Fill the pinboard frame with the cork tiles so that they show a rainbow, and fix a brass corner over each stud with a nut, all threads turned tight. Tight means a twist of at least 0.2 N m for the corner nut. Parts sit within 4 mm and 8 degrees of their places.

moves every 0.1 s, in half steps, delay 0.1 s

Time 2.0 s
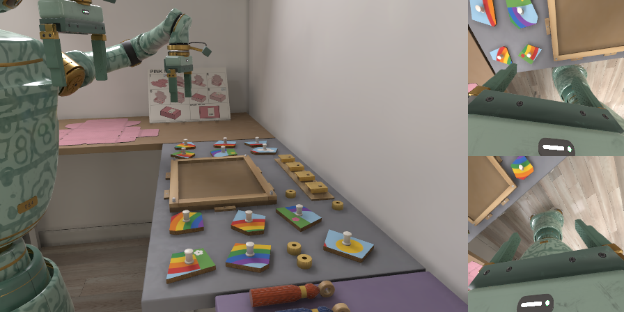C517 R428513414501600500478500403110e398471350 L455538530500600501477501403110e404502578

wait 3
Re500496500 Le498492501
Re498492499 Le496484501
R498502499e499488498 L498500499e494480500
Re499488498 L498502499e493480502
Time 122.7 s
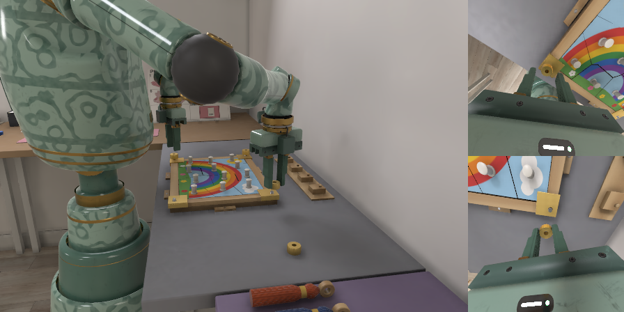C517 R515574441498600502574499568025e485507375 L448575520500600500553500415041e452505590

R421500498502382502500
R421498498502380502500
R419498498500380502500
R421498500500382502500
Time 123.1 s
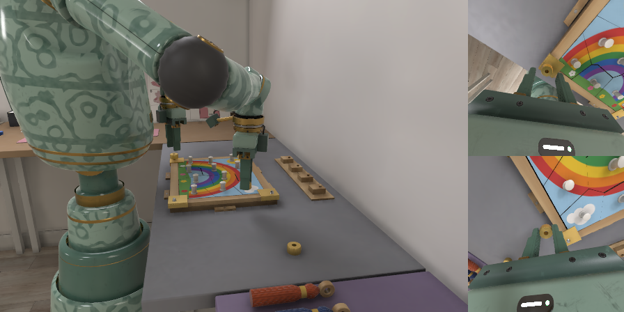C517 R498574441497600500497500600025e482508372 L448575520500600500553500415041e452505590

R423500500502382502500
R421500500502380502500
R421500500500380502500
R421498500500382502500
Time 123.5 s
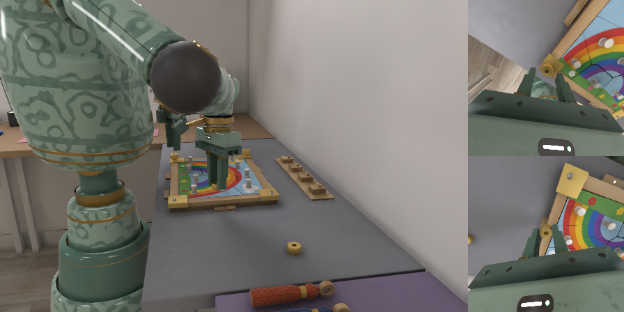C517 R482574440498600497422500563025e480509370 L448575520500600500553500415041e452505590

R423498500502382502500
R425500499502384502500
R431502500500396502500
R441504501500412502500
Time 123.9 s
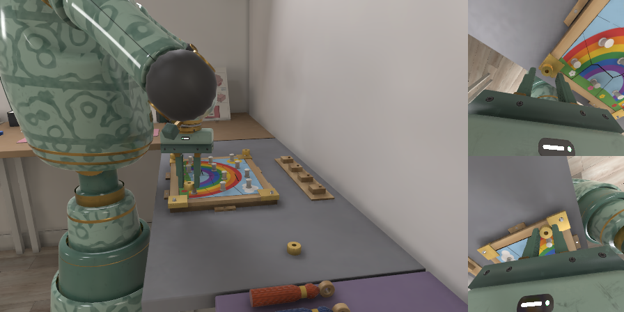C517 R467575440501600497401500486025e478512371 L448575520500600500553500415041e452505590

R461510502500440502500
R478516501500466500500
R490514498500486500500
R496508499
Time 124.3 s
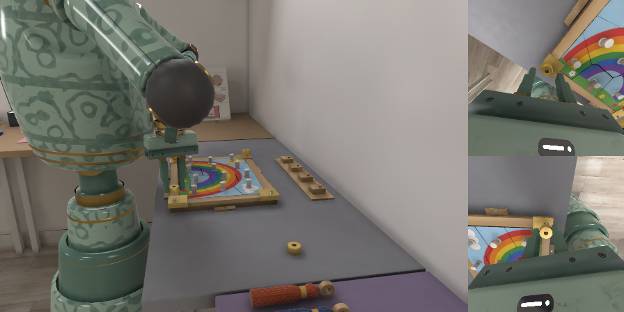C517 R461577441502600497410500457025e477515373 L448575520500600500553500415041e452505590

R500504500
hold
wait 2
R500500498 L500502500
R501502496 L500506498
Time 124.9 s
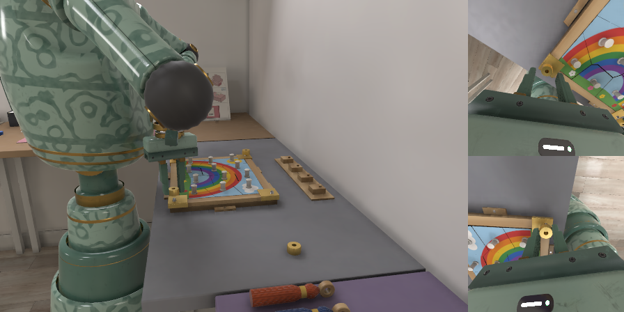C517 R461578441501600497410500457025e477515372 L448575520500600500553500415041e452505590

R501506496502500500500 L501514496
R501510496 L499520496
R501512496 L498524498
R500512498 L500524500
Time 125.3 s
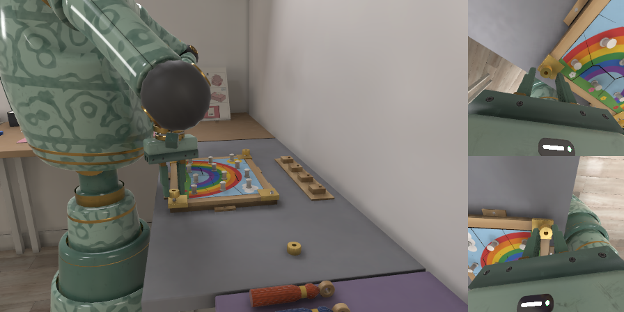C517 R461579440501600497410500457025e476515371 L448577519500600501553500415041e452507590

R500508500 L500518500498500500500
R500506500500504500500 L500510500498500500460
R500506500500524500500 L500504500
R500506500500548500500 L500500500500504500500
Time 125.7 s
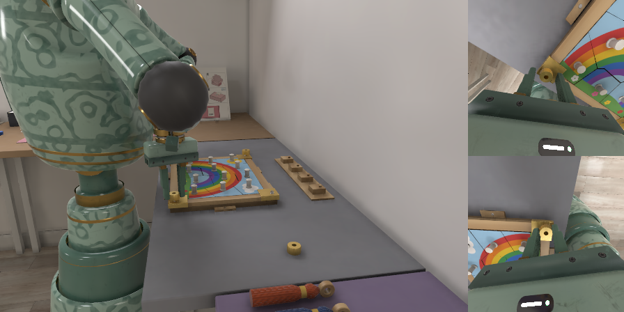C517 R462580440501600498409500459024e475515371 L448581519500600500553500415025e450509589

R500506500498578500500 L500500500500522500500
R498506500498602500500 L500500500500548500500
R498506500498614500500 L500500500500578500500e523484493
R500506500500618498500 L500500500500602500500
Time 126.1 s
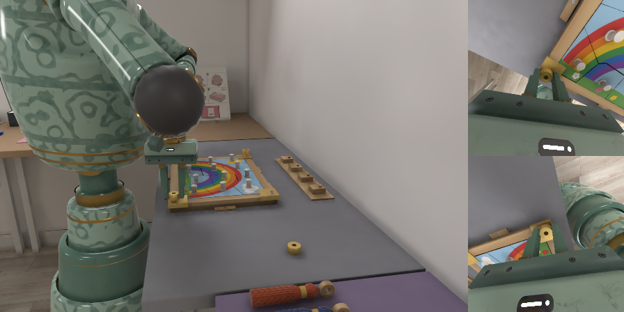C517 R461580440500600497400500507024e474516371 L448581519500600500538500408025e451508589

R500506500498618498500 L500500500500612500500
R500506500498618500500 L500500500500616500500
R500506500498618500500 L500500502498616500500e528472488
R500506500498618498500 L500500502498616500500
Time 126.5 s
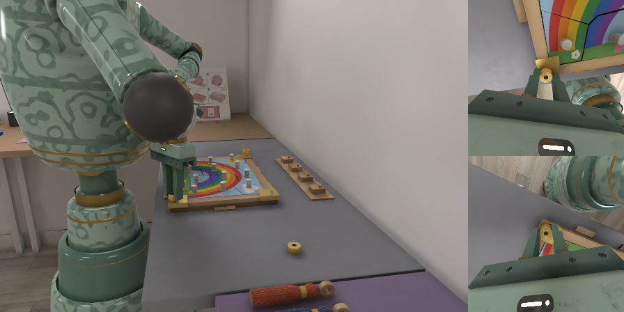C517 R461580440497600499446499584024e469519368 L448581519500600500454500411025e458502587

R500506500498618500500 L500500502500616500500
R500506500498616500500e471516491 L500500502500616500500e511492494
R500506500498618500500 L500500502500616500500e498502502
R500506500498618500500 L500500502500616500500e498502502
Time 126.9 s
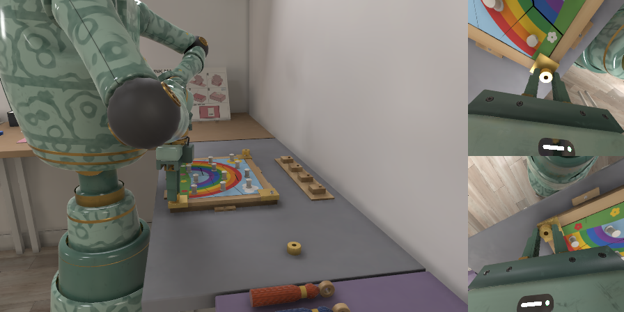C517 R461580440497600501516499599024e466520367 L448581519500600500406500465025e462499585

R500506500498616500500 L500500502498614500500e495502503
R500506500498616500500 L500500502498614500500
R500506500498618500500 L500500502498616500500e500500500
R500506500498618500500 L502500502500616498500e498502500
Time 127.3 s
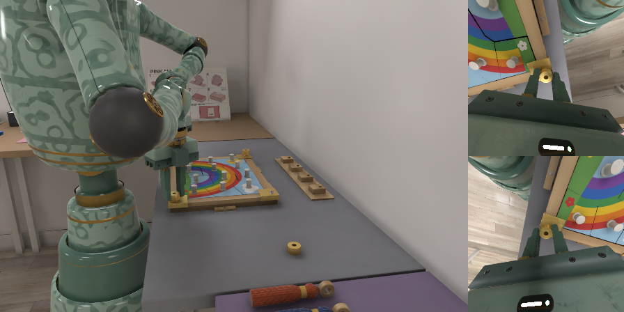C517 R462581440499600504589499546024e459524365 L448581519499600500416500554025e462499585

R498506500498618502500 L502500502500616498500e495504503
R498506500498618502500 L502500502498616498500e495502503
R498506500498616500500 L502500502498616498500e498500502
R498506500498616500500 L502500500498616498500e493502503
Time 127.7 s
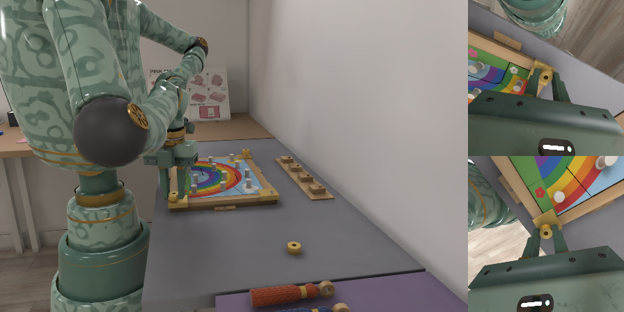C517 R462581440502600504594500465024e454527366 L448581519499600500483500599025e462500585

R498506500500618500500 L502500500498614498500e500498500
R498506500500618500500 L502500500498614500500e498500502
R498506502500616502500 L502500500498616500500e500500502
R498506502500614502500 L502500500498616500500e495502503
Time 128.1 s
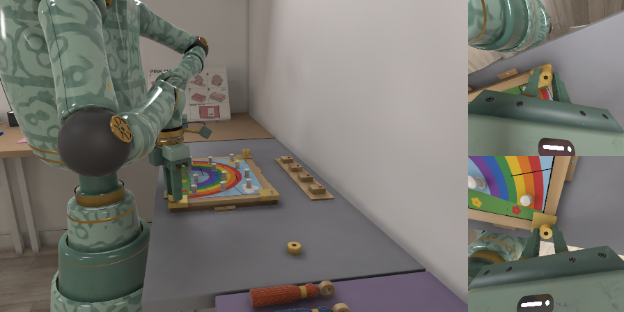C517 R462581440504600502538500407024e447531368 L448582519500600500561500579025e462500585

R498506502500594500500 L500500500498616500500e495502503
R498506502500570500500 L500500500498612500500e498500502
R498506502500538500500 L500500500498592500500
R498506502500516500500 L500500500498568500500
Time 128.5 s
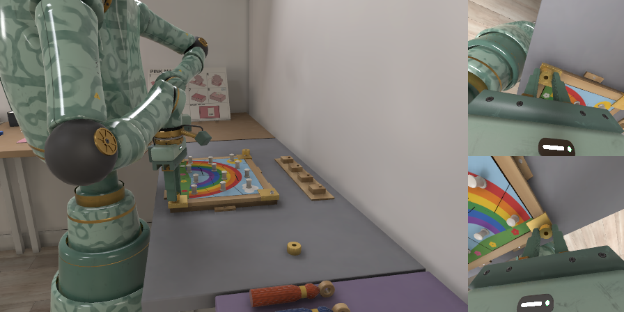C517 R462581440504600500479500402024e442534370 L448582519500600500599500511025e462499585

L500500500500538500500
hold
hold
R500500500
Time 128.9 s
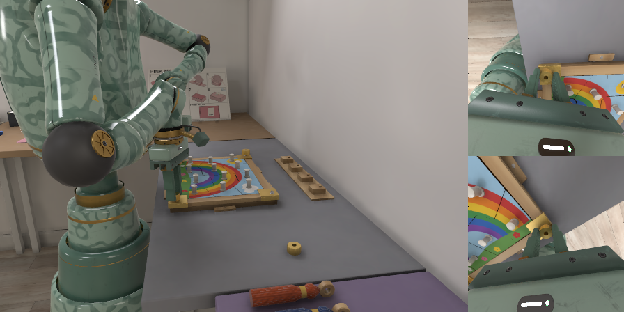C517 R462581440504600499476500403024e442534370 L448582519500600500599500487025e464498584

hold
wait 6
R500500500500496500510 L500500500500496500510
R498502502500476502500 L500500500500478500509
R498504502500452502500 L500500500500452500500
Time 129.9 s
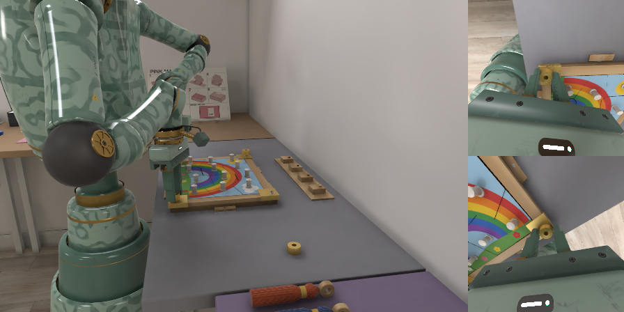C517 R462581440504600500478501402034e443534370 L448582519500600500599500490035e463498584

R498504502500422500500 L500500500500422500500
R500502500502398500500 L500500500500398500500
R498500500502388502500 L500500500500388500500
R500500500502384502500 L500500500500384500500
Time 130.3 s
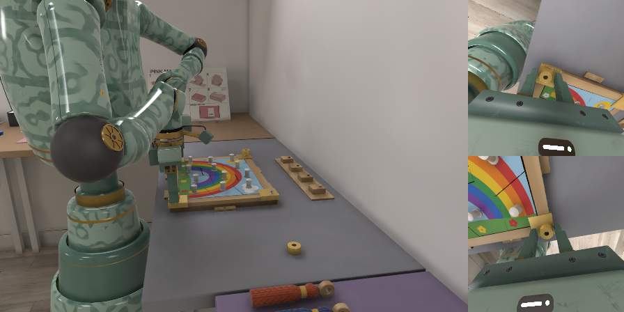C517 R462582440503600502537500407034e449530367 L448582519500600500588500547034e458502587

R500500500502384502500 L500500500500384500500
R498498500502384502500 L498500500502384500500
R498498500502384500500 L498498500502384500500
R500498500500384500500 L500498500500384500500
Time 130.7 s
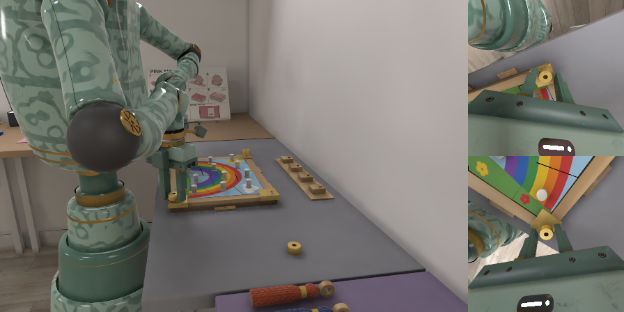C517 R462581440500600503589501455034e454527366 L448582519500600500534500594034e454506588

R500498500500384500500 L500498500500384500500
R498496500498384500500 L500500500500384500500
R500496498498384500500 L500500500502386500500
R500496498500384500500 L498498500502386500500
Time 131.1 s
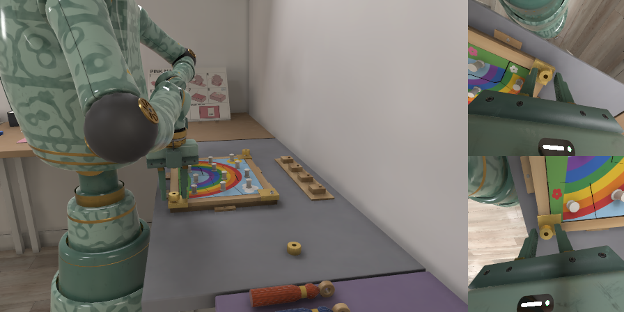C517 R461581440499600502589500546034e461524367 L448581519500600500444500583034e448511590

R500496500500386500500 L498498500500384500500
R500498500500386500500 L500498500500384500500
R500498500502384500500 L500500500500384500500
R500498500502384500500 L500500500500384500500
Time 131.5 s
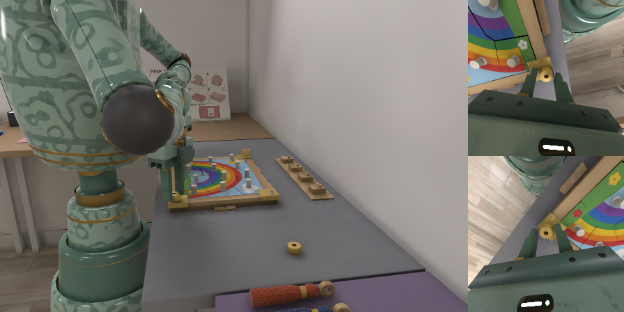C517 R461580440499600500527501596034e466521368 L448581519500600500401500515034e443514590

R500498500502384500500 L500500500500384500500
R500500500502384500500 L500498500500386502500
R500500500502384500500 L500500500500386502500
R500500500502386500500 L500500500502384500500
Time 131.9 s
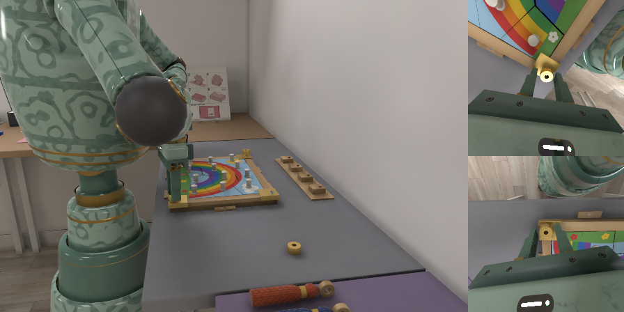C517 R461580440499600500446500584034e470518368 L448581519500600499422499438034e438517591

R498498500502384502500 L500500500502384500500
R498498500502384502500e512490502 L498500500500384500500
R500500500502384502500 L498500500500384500500
R500500500502390502500 L500498500502388500500
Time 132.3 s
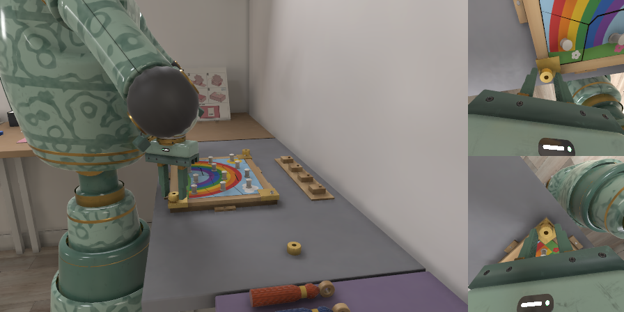C517 R461580440499600500402499517034e473516369 L448581519500600500494500400034e434521590

R500500500502408500500 L500498500500408500500
R500500500502436500466 L500500500500436500466
R498500500500486500500 L498500500500486500500
R500498500500534500500 L500500500500534500500
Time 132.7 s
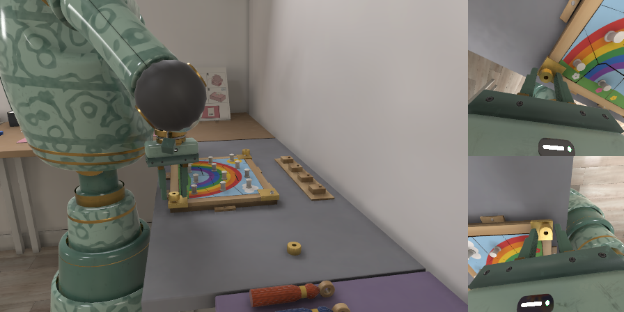C517 R461580440499600500408499461034e475514370 L448581519500600500549500413025e431522589

R500498500500576500500 L500500500500578500500
R500500500498602500500 L498500500500604500500
R500500500498614498500 L498500500498614500500
R500500500498616498500 L498500500498616500500
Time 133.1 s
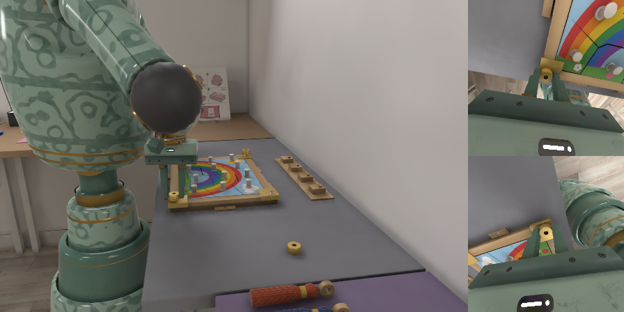C517 R461580440499600500402499518025e472516369 L448581519500600500493500400025e435520590

R500500500498616500500 L498500502498616500500
R500500500498616500500 L500500502500616500500
R500500500496616497500 L500500502500614500500e526482502
R500500500496616499500 L500500502500616500500
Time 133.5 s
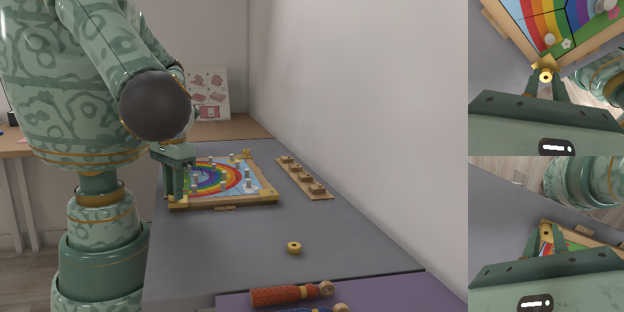C517 R461580440499600501447499585025e469519368 L448581519500600500422500438025e439517590

R500500500496616499500e478518499 L500500502500616500500
R500500500496616499500 L500500502500616500500
R500500500496616497500 L500500502498616498500
R500500500496614499500 L502500502498616498500
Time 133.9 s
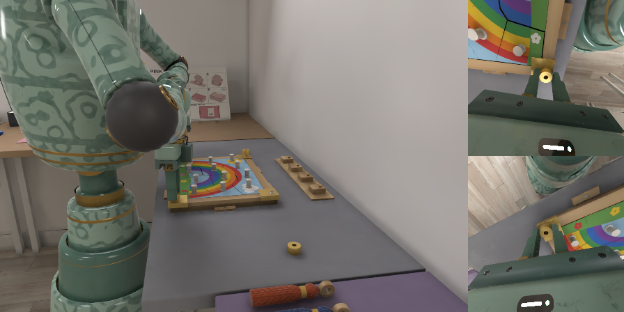C517 R461580440499600501527500596025e464522367 L448581519500600500401500515025e443514590

R500502500498616500500 L502500502500616498500
R500502500498616500500 L502500502500616498500
R500502500496616499500 L502500502500616498500
R500502500496616499500 L502500502498616498500
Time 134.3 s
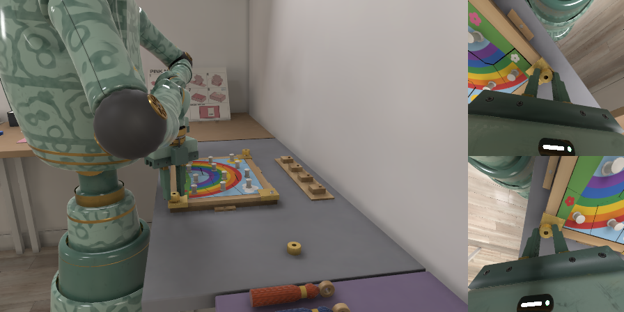C517 R462580440499600501584500554025e461524367 L448581519499600500437500577025e447512590

R498502500498616500500 L504500503498616498500
R498502500498616500500 L504500501498616498500
R498502500498616500500e471516502 L504500501498616498500e532476491
R498502500498616500500 L504500501498616498500
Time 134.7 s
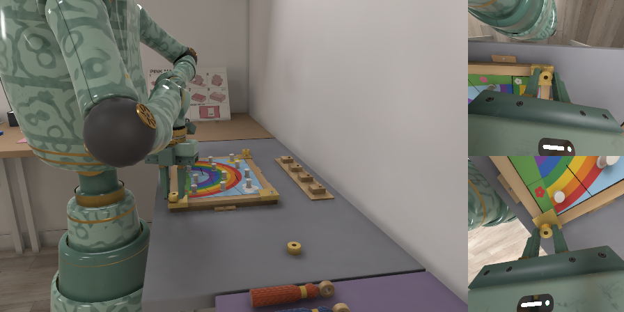C517 R462580440499600500593501464025e456527368 L448581519499600500525500597025e453506588

R498500500498614500500 L502500498498616498500
R498500500498616500500 L502500498498616500500
R498500500498616500500 L502500498498616500500
R498500500498612500500 L502500498498612500500
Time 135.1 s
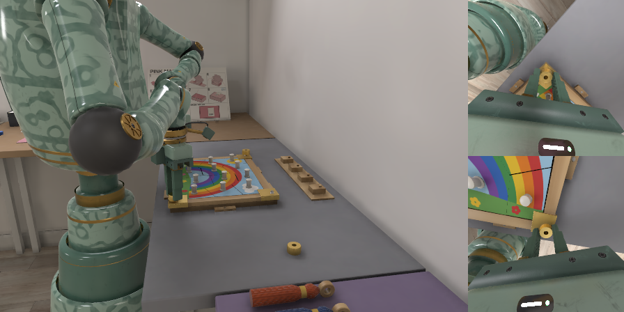C517 R462580440499600500537501407025e451530368 L448581519499600500588500547025e460501586

R498500500498592500500 L500500498498592500500
R498500500498568500500 L500500498498568500500
R498500502498538500500 L500500498498538500500
hold
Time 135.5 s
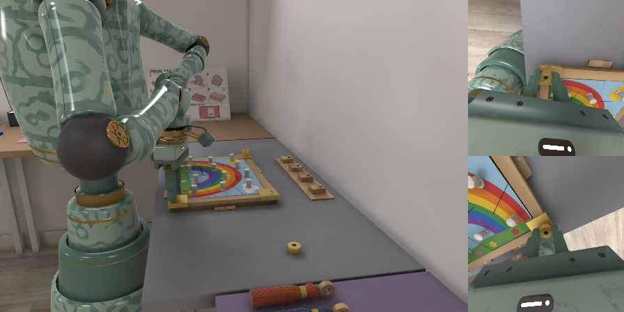C517 R462580440499600501482500402025e448531369 L448582519500600500600500493025e463498584

hold
hold
R498500500500476500510 L500500498500476500510
R498500500500448502509 L500500498500450500509
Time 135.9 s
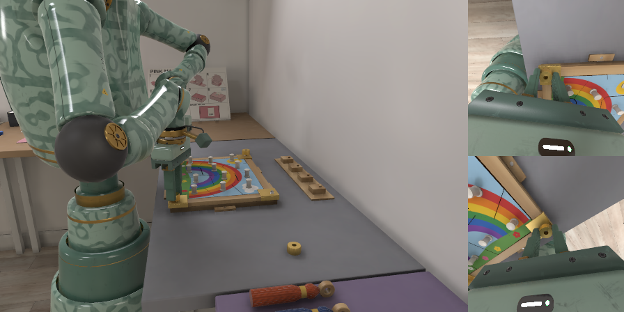C517 R462580440500600500476500403025e447532369 L448582519500600500599500488025e463498584

R500500500500418502500 L498500498500418500500
R500500500502398500500 L500498500500396500500
R500500500502386500500 L500500500500386500500e465528517
R500500500502384500500 L500500500500386500500
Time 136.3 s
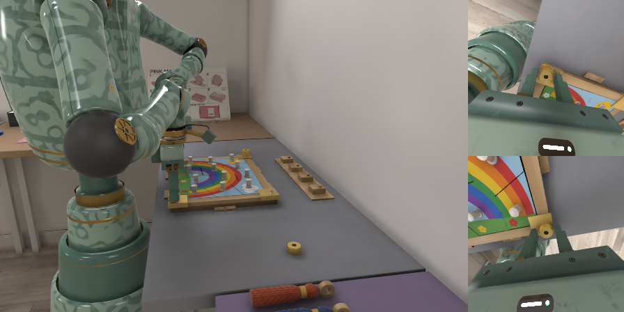C517 R462581440500600500537500407034e452529368 L448581519499600500588501548034e458502587

R500500500502384502500 L500500500502384500500
R500500500502384502500 L500500500502384500500
R500500500502386500500 L500500500502384500500
R498498498502386500500e516490498 L498500500500384500500
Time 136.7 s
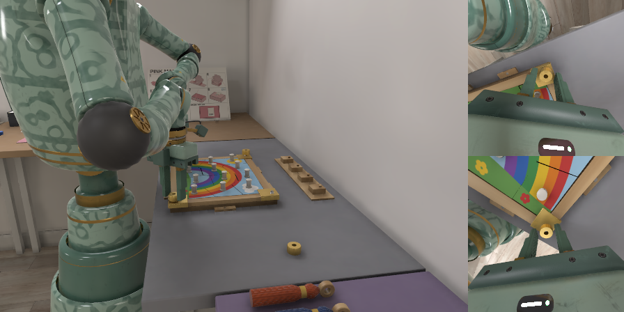C517 R462581440499600500590501456034e456527368 L448582519499600500534500594034e454506588

R498498500502384500500 L498498500500384500500
R500500500502384500500 L500498500502386500500
R500500500502384500500 L502500500502386500500
R500500500502384502500 L500500500502384500500
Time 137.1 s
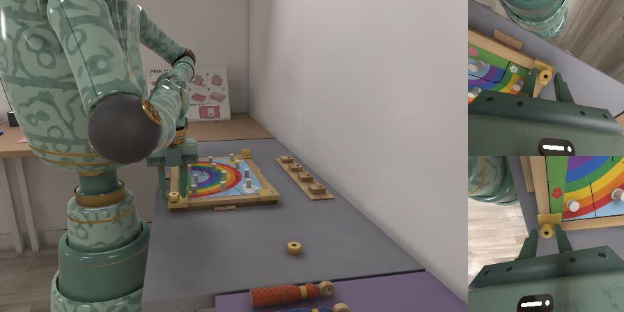C517 R461581440499600500589500545034e461524367 L448581519499600500445500583034e448511590

R500498500502384500500 L498500500502384500500
R500498500502384500500 L498500500500384500500
R500500498502384500500 L500500500500384500500
R500500500502386502500 L500500500502384500500
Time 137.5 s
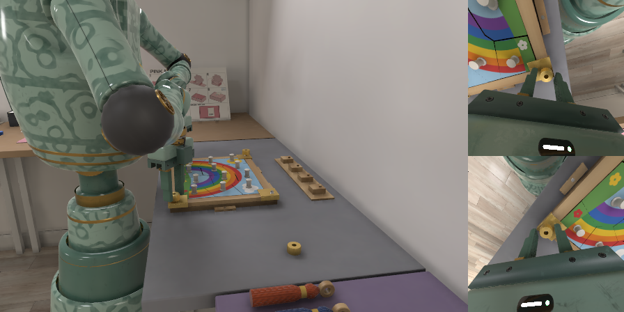C517 R462581440499600500536500593034e465522367 L448582519500600500403500525034e444514590

R500500500502386500500 L500500500502384500500
R500498500502384500500 L500500500500386500500
R498498500502384500500 L500498500500386500500
R498500500502384500500 L498498500500384500500
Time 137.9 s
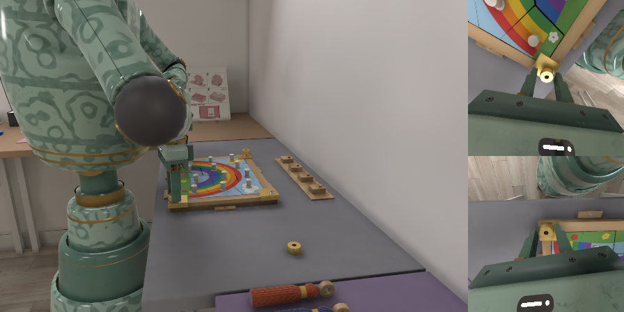C517 R462581440499600500446500584034e470518368 L448582519500600500422500437034e438518590

R500500500502384500500e514490504 L498500500502384500500
R500500500500384502500 L500500500502384500500
R500498500502386502500 L500500498500384500500
R500498500502388502500 L500500500500388500500
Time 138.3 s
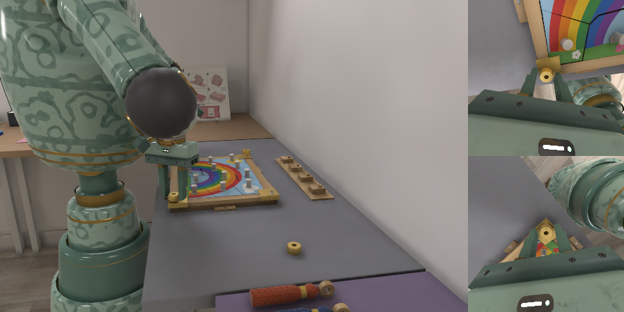C517 R461581440499600500404500527034e473516369 L448581519500600500483500401034e435520590

R500500500502408500500 L500500500500408500500
R498500500502436500466 L500500500500436500466
R500500500500486500500 L498500500500486500500
R500498500498534500500 L500498500500534500500
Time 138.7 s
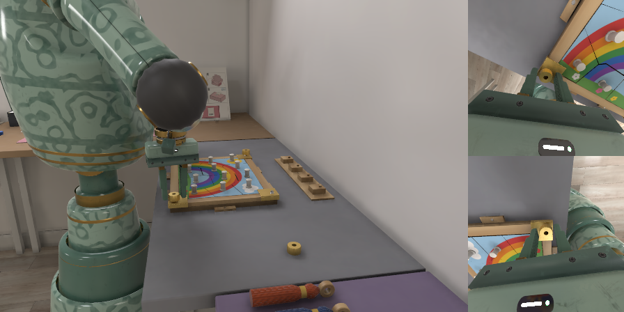C517 R462581440499600500407500463025e476514370 L448582519500600500547500412025e431523589

R500498500498578500500 L500498500500578500500
R500500500498602500500 L500498500500602500500
R500500500498614500500e475516492 L500498500498614500500
R500500500498616498500 L498498500498616500500
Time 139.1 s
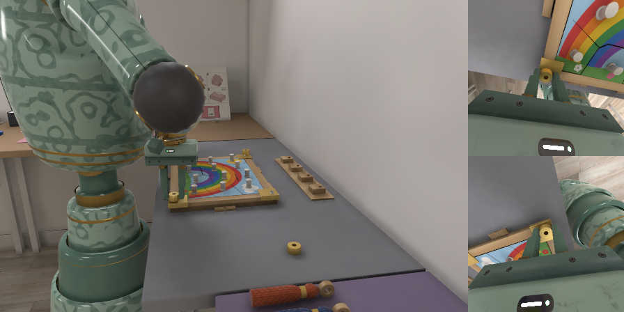C517 R461581440499600500402499517024e473516369 L448582519500600500494500400025e434520590

R500500500498616498500 L498498502498616498500
R500500500498616498500 L500498502500616500500
R500500500498616498500 L500498502500616500500
R500500500496616499500 L500498502500616500500e528482502
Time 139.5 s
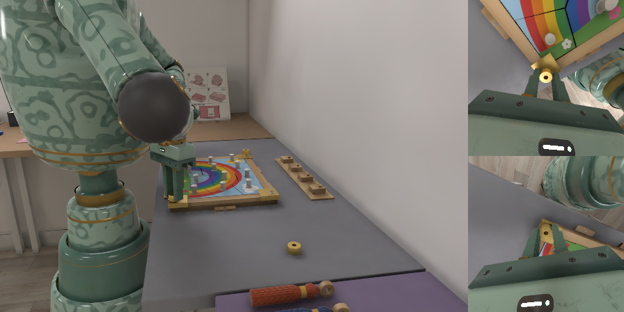C517 R461581440499600501438499579024e469518368 L448582519500600500429500430025e437518590

R500500500496616499500 L500498502500616500500
R500500498496614499500 L500498502500616500500
R500500498496616497500 L500498502500616498500
R500500498496616499500 L500498502498616498500
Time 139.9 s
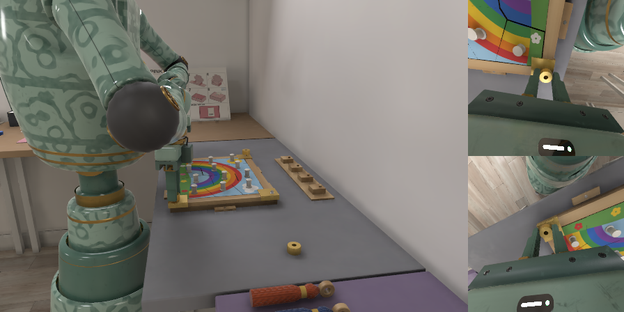C517 R461581440499600501526500596024e464522367 L448582519499600500401500515025e443514590

R500500498496616499500 L500498502500616500500
R500500498496616499500 L502500502500616498500
R498500498496616499500 L502500502500616498500
R498500498498616500500e474516500 L502500502500616498500
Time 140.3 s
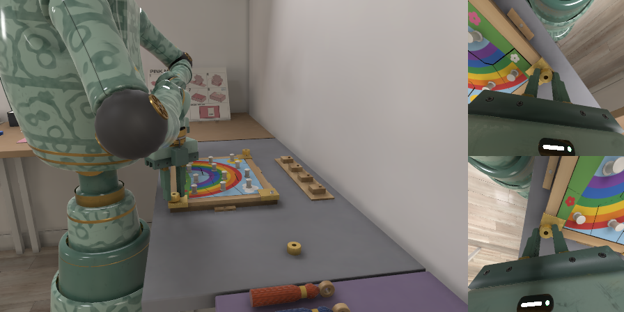C517 R462581440500600500584500554024e462524367 L448582519499600500436500577025e447512590

R498500500498616500500 L502500500498616498500
R498500500498614500500 L502500500498616498500e529474494
R498500500498614500500 L502500500498616498500
R498500500498616500500 L502500500498616500500
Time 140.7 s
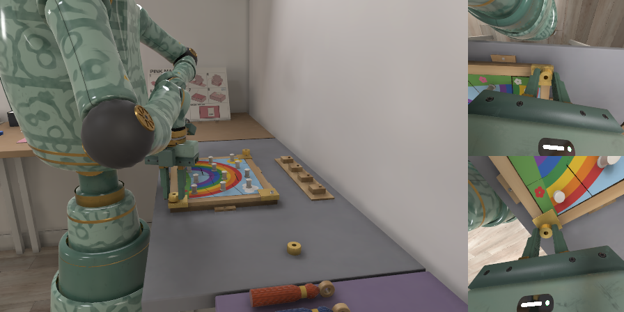C517 R462581440500600500594501465024e455527368 L448582519500600500524500597025e454506588

R498500500498616500500 L502500498498616500500
R498500500498616500500 L502500498498616500500
R498500500498616500500 L500500498498616500500
R498500500498612500500 L500500498498612500500
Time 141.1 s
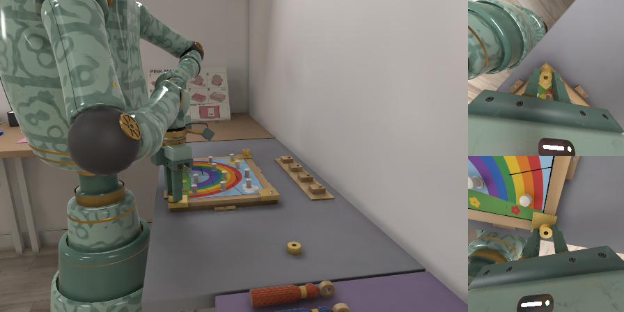C517 R462581440500600500537501407024e450530368 L448582519500600500588500547025e460501586

R498500500498592500500 L500500498498592500500
R498500500498568500500 L500498498498568500500
R498500500498538500500 L500498498498538500500
hold
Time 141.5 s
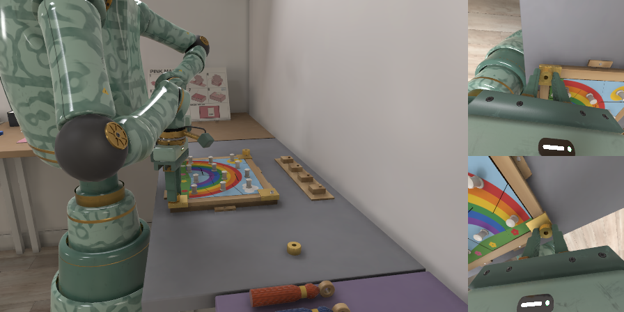C517 R462581440500600501481500402024e447532369 L448582520500600500600500493025e463498584

hold
hold
R498500500500476502510 L498498498500476500510
R498500500500450502500 L498498498500450500500
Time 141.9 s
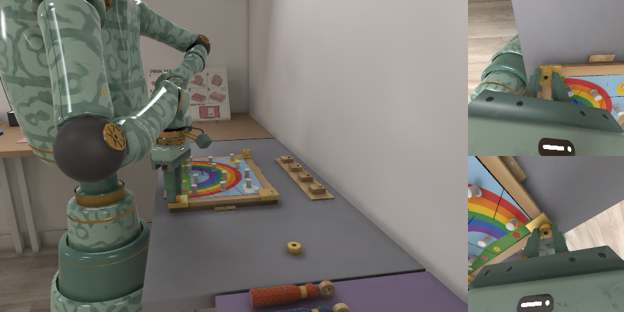C517 R462581440500600500477500403024e447532369 L448582520500600500599500488025e463498584

R498500500500420502500 L498500498500420500500
R500498500500398500500 L500500500500398500500e467528517
R500498500502386500500 L500500500500386500500
R500500500502384500500 L500500500502384500500
